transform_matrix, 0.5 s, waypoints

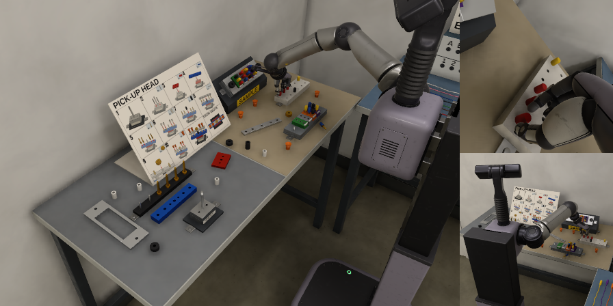R 564 -353 896, 0 0 -100, -9 -100 0, 9, tips 13 24 105, 13 55 105, 5 37 63, -9 34 56. Base. Camera -48 1016 1833, 40 -64 -65, -85 -53 0
matrix: 0.996 -0.089 -0.001 0.564 -0.089 -0.996 0.002 -0.353 -0.001 -0.002 -1.000 0.896; gripper: 0.009; thumb: 0.013 0.024 0.105; index: 0.013 0.055 0.105; middle: 0.005 0.037 0.063; ring: -0.009 0.034 0.056
base: 0.000 0.000 0.000

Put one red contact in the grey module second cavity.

matrix: 0.996 -0.089 0.001 0.564 -0.089 -0.996 0.001 -0.353 0.001 -0.001 -1.000 0.889; gripper: 0.010; thumb: 0.013 0.024 0.104; index: 0.014 0.054 0.105
